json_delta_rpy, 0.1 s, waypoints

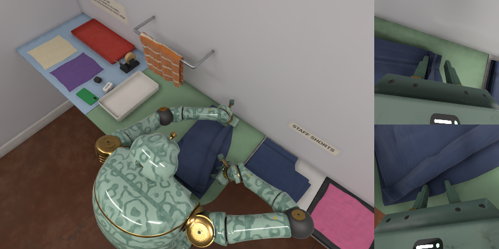R 395 -140 17, 1 48 -88, 100 -5 -1, 40. L 697 -48 31, 49 -15 -86, -4 -99 14, 40. Base. Camera 18 -254 1129, 40 32 -86, 62 -79 -1

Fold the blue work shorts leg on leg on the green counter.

{"right": {"position": {"x": -0.2, "y": 0.1, "z": -1.3}, "rotation": {"roll": -0.1, "pitch": 0.0, "yaw": 0.0}, "grip": 0.37}, "left": {"position": {"x": 1.3, "y": 3.8, "z": -0.7}, "rotation": {"roll": -0.5, "pitch": 0.1, "yaw": 0.0}, "grip": 0.00}, "base": {"forward": -0.1, "left": -1.0, "turn_left": 0.0}}
